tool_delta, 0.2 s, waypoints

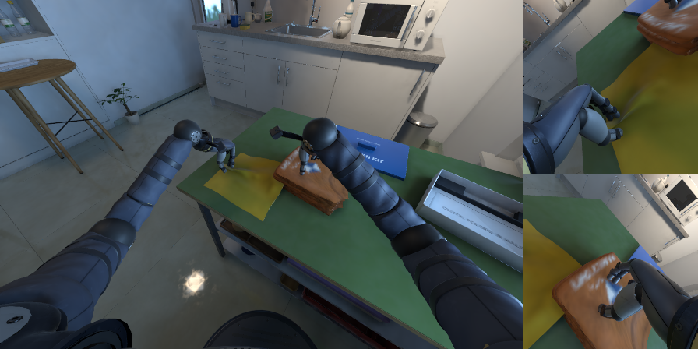R 140 430 458, 0 100 2, 26 -2 97, 52, tips 15 13 124, 23 80 125, 6 80 125, -10 40 66, -21 39 60. L -121 486 517, 7 100 -2, -55 2 -84, 17, tips 15 -16 125, 24 -47 125, 7 -50 125, -10 -40 66, -21 -39 59. Base. Camera 502, 0 72 69, 100 0 0

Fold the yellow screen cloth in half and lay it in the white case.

R500500504500499500502t499498500i500500501m500501500r500500500l501500499 L499500502499500500483t503459487i494515493m498517491r500500496l500500497 B500500500
